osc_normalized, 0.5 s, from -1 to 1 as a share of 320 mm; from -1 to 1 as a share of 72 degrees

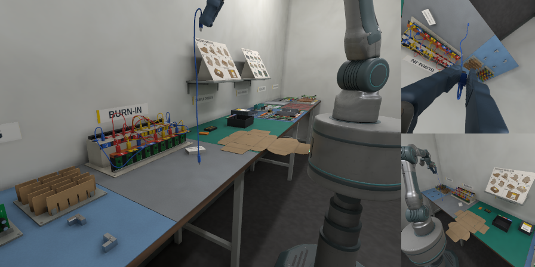R 435 482 1325, 36 28 -89, -48 87 8, 14. Base. Camera 42 1067 1177, 55 -79 -27, -82 -58 0

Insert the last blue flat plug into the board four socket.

[0.000, -0.002, 0.001, 0.000, 0.000, 0.000, 1.00, -0.005, 0.222, 0.001]
